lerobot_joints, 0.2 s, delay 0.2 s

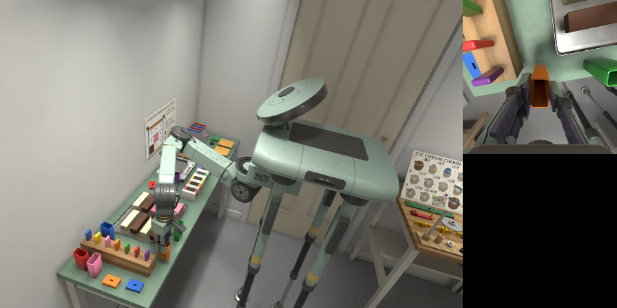R joints 13 107 -81 126 -71 88 -55, 455 301 96, 0 0 -100, -19 -98 0, 25. Torso joints 618. Base. Camera 144 909 947, 16 -83 -53, -95 -27 14
{"j1.pos": 12.9, "j2.pos": 106.7, "j3.pos": -80.6, "j4.pos": 125.6, "j5.pos": -71.2, "j6.pos": 87.6, "j7.pos": -55.3, "grip.pos": 21, "t1.pos": 618.1, "forward.pos": 0.0, "left.pos": 0.0, "turn_left.pos": 0.0}

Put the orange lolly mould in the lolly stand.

{"j1.pos": 21.4, "j2.pos": 109.2, "j3.pos": -68.3, "j4.pos": 126.1, "j5.pos": -61.9, "j6.pos": 95.2, "j7.pos": -62.1, "grip.pos": 18, "t1.pos": 618.1, "forward.pos": 0.0, "left.pos": 0.0, "turn_left.pos": 0.0}
